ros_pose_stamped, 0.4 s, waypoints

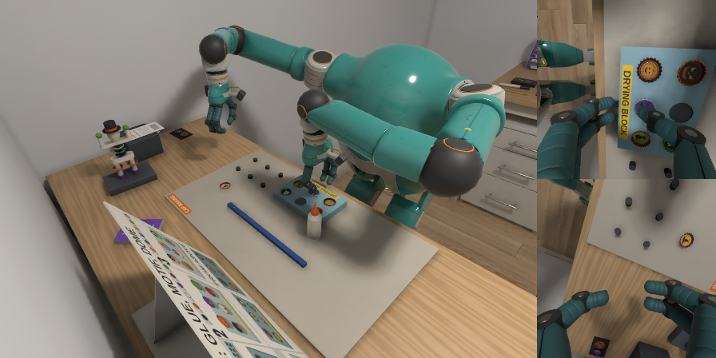R 423 -322 118, 0 0 -100, 90 44 0, 42, tips 0 -30 129, 12 29 130, -12 29 130. L 355 9 45, -15 0 -99, 99 0 -15, 31, tips 0 23 144, 12 -25 147, -12 -25 146. Base. Camera 880 442 557, -51 -63 -59, -75 66 -5
right_pose: {position: {x: 0.4225, y: -0.3216, z: 0.1179}, orientation: {x: -0.529, y: -0.848, z: 0.001, w: 0.002}}
right_gripper: {position: 0.0416}
right_thumb: {thumb_x: 0.0000, thumb_y: -0.0300, thumb_z: 0.1295}
right_index: {index_x: 0.0115, index_y: 0.0289, index_z: 0.1301}
right_middle: {middle_x: -0.0115, middle_y: 0.0285, middle_z: 0.1302}
left_pose: {position: {x: 0.3553, y: 0.0092, z: 0.0449}, orientation: {x: -0.703, y: -0.707, z: 0.054, w: 0.053}}
left_gripper: {position: 0.0312}
left_thumb: {thumb_x: 0.0000, thumb_y: 0.0234, thumb_z: 0.1438}
left_index: {index_x: 0.0115, index_y: -0.0250, index_z: 0.1466}
left_middle: {middle_x: -0.0115, middle_y: -0.0246, middle_z: 0.1464}
base: {forward: 0.0000, left: 0.0000, turn_left: 0.000}

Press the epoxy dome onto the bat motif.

right_pose: {position: {x: 0.4229, y: -0.3217, z: 0.1177}, orientation: {x: -0.529, y: -0.848, z: 0.002, w: 0.002}}
right_gripper: {position: 0.0418}
right_thumb: {thumb_x: 0.0000, thumb_y: -0.0297, thumb_z: 0.1295}
right_index: {index_x: 0.0115, index_y: 0.0292, index_z: 0.1302}
right_middle: {middle_x: -0.0115, middle_y: 0.0279, middle_z: 0.1300}
left_pose: {position: {x: 0.3537, y: 0.0091, z: 0.0399}, orientation: {x: -0.704, y: -0.706, z: 0.057, w: 0.058}}
left_gripper: {position: 0.0384}
left_thumb: {thumb_x: 0.0000, thumb_y: 0.0306, thumb_z: 0.1468}
left_index: {index_x: 0.0115, index_y: -0.0251, index_z: 0.1465}
left_middle: {middle_x: -0.0115, middle_y: -0.0247, middle_z: 0.1464}
base: {forward: -0.0001, left: -0.0001, turn_left: 0.000}
